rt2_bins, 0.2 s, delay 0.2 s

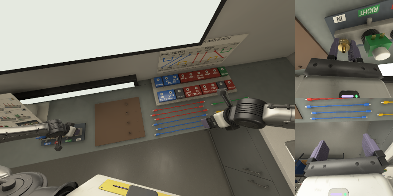R 370 -269 331, 7 5 -100, 52 -85 -1, 94. L 174 499 67, 0 0 -100, 7 100 0, 29. Base. Head 12 69. Camera 215 12 837, 36 8 -93, 21 -98 0

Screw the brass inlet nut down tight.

0 128 128 128 128 128 128 0 128 128 128 128 128 127 150 128 128 128 128 128
